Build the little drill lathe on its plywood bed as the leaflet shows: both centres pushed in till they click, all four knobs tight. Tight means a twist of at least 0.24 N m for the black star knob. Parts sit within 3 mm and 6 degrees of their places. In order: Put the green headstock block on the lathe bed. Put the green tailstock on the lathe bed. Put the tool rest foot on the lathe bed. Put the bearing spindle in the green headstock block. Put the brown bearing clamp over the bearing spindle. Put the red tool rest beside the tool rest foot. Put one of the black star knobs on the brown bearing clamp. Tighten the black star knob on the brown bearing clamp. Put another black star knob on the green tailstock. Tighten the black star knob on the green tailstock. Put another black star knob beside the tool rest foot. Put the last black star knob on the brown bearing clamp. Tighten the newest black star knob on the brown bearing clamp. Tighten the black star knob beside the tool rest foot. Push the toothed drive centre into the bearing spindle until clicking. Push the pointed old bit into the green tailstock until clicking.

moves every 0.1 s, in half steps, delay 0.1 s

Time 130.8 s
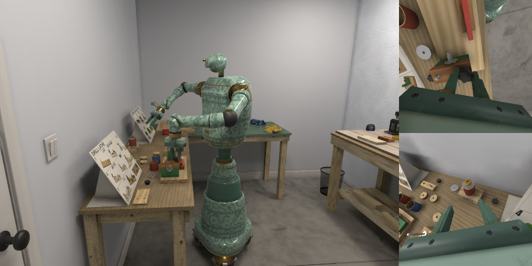C514 R402605743441564450436500577058e472540826 L469624593499600500583501444030e541564582

L502500501500610500500
L502500501500610500500
L503500499499608502500
L503500499499608502500
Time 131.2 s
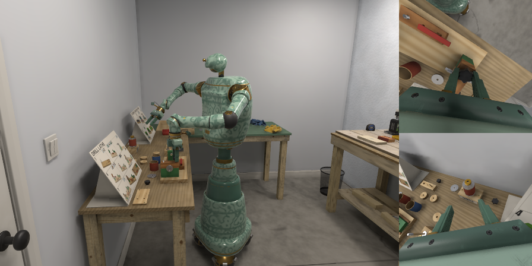C514 R402605743441564450436500577058e472540826 L468624593498600500517501401030e542566583

L503500499498608499500
L503500499498608499500
L503500499497608501500
L501500498497608501500
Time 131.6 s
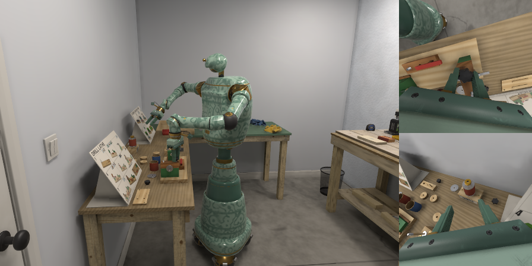C514 R402605743441564450436500577058e472540826 L469624594499600501441500419030e541568584

L501500498497608501500
L501500498498608503500
L501500498498608503500
L501500498498610503500
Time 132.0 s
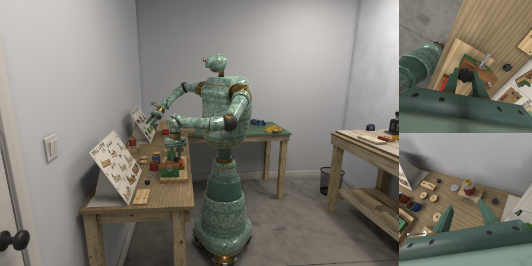C514 R402605743441564450436500577058e472540826 L469624594499600501401499486030e541570585

L501500498498608503500
L501500498499608502500
L499500497499608502500
L499500497501608503500
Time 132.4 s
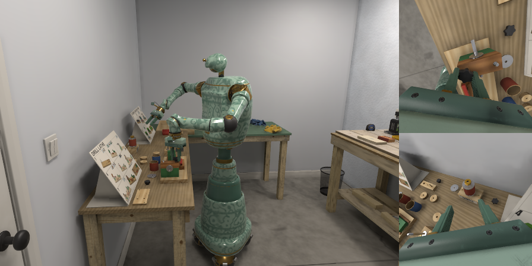C514 R402605743441564450436500577058e472540826 L469624594499600500422500562030e541572586

L499500497501608503500e503518507
L498500499501608503500
L498500499501608503500
L500500500501608503500
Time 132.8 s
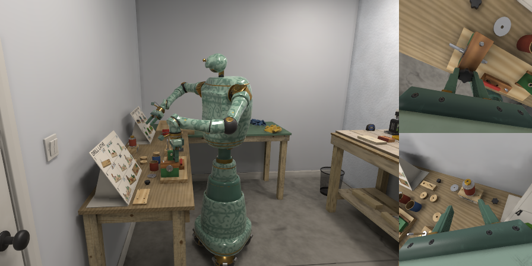C514 R402605743441564450436500577058e472541826 L469624593499600500490500600030e542575587

L500500500499602502500
L500500500500564500500
L500500500500524500500
hold
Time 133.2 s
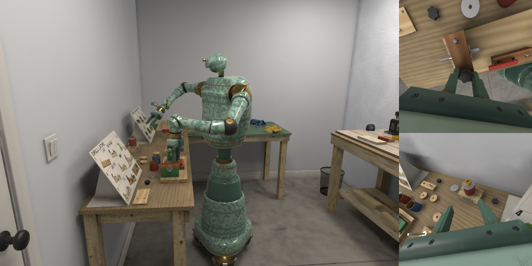C514 R402605743441564450436500577058e472541826 L469624593499600500547500588030e542576587

hold
L500500500500500500510
L500500500500500500508
hold
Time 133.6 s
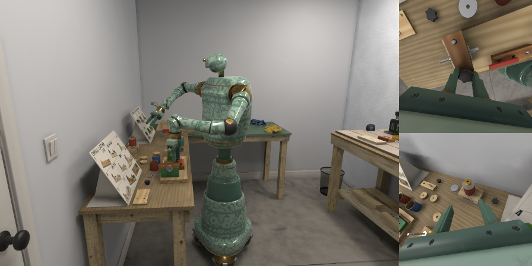C514 R402605743441564450436500577058e472541826 L469624593499600500548500588040e542576587

hold
L500500500500492500500
L500500500500454500500
L500498500500414500500
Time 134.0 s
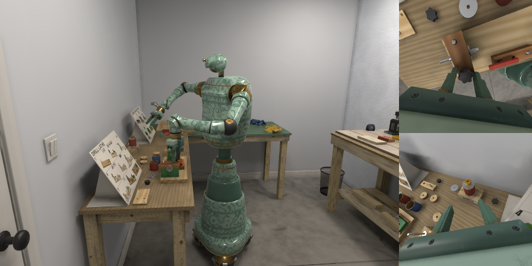C514 R402605743441564450436500577058e472541826 L469625593499600500542500591038e541576587

L502498501500396500500
L502500501500392500500
L500498500502392501500
L500498500502392501500
